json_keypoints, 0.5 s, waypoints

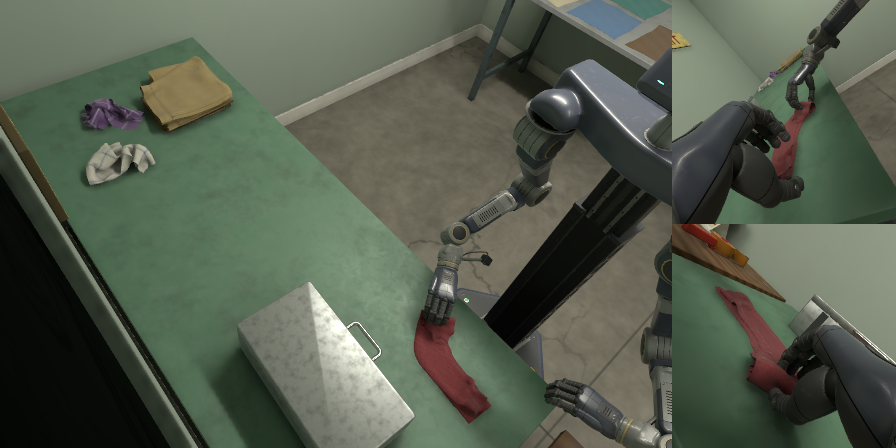R 390 -60 823, 37 33 -87, 65 58 50, 24, tips 16 31 122, 21 69 124, 4 72 124, -13 72 122, -28 74 109. L 331 275 922, 9 -46 -88, -18 86 -47, 45, tips 15 -17 124, 21 -77 125, 4 -77 125, -13 -77 121, -28 -79 109. Base. Camera 1059 201 2041, -39 -45 -80, -83 55 10
{"right": {"points": [346.2, -99.9, 927.0, 376.1, -72.7, 811.9, 404.7, -47.3, 833.8], "thumb": [16.1, 31.2, 122.4], "index": [20.5, 68.6, 124.4], "middle": [3.9, 71.9, 124.4], "ring": [-12.6, 72.2, 121.7], "little": [-27.5, 74.3, 109.3]}, "left": {"points": [319.2, 330.7, 1028.1, 324.7, 303.4, 906.9, 336.4, 246.9, 937.7], "thumb": [14.9, -16.7, 124.1], "index": [20.9, -77.2, 125.4], "middle": [3.9, -76.9, 125.1], "ring": [-12.9, -77.3, 121.3], "little": [-27.8, -79.4, 109.4]}, "base": [0.0, 0.0, 0.000]}

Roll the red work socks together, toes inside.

{"right": {"points": [349.3, -96.7, 924.6, 384.6, -65.4, 813.4, 402.6, -49.3, 827.1], "thumb": [16.1, 40.5, 120.6], "index": [20.6, 60.2, 123.3], "middle": [3.9, 64.1, 123.4], "ring": [-12.6, 62.4, 121.7], "little": [-27.6, 64.4, 109.4]}, "left": {"points": [319.5, 331.1, 1028.7, 325.1, 303.7, 907.5, 336.7, 247.4, 938.3], "thumb": [15.0, -16.4, 124.1], "index": [20.9, -77.1, 125.4], "middle": [3.9, -77.1, 125.1], "ring": [-12.8, -77.4, 121.3], "little": [-27.7, -79.5, 109.4]}, "base": [0.1, 0.3, 0.000]}
